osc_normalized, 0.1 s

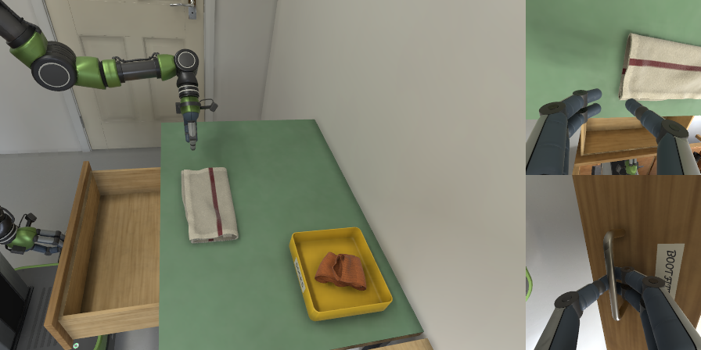R 220 -8 721, 86 1 -51, 51 0 86, 0, tips 0 -5 143, 12 0 143, -12 -1 144. L 614 188 959, 2 -19 -98, 4 -98 19, 33, tips 0 26 146, 12 -24 146, -12 -24 146. Base. Camera 590 -665 1664, 22 68 -70, 97 -20 12

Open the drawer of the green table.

[-0.007, 0.000, 0.000, 0.000, 0.000, 0.000, 1.00, 0.000, -0.081, 0.050, 0.000, 0.050, 0.025, 0.000, 0.056, 0.037, 0.000, 0.000, 0.000, 0.000, 0.000, 0.000, 0.23, 0.000, 0.044, 0.000, 0.000, -0.044, 0.000, 0.000, -0.044, 0.000, 0.000, 0.000, 0.000]
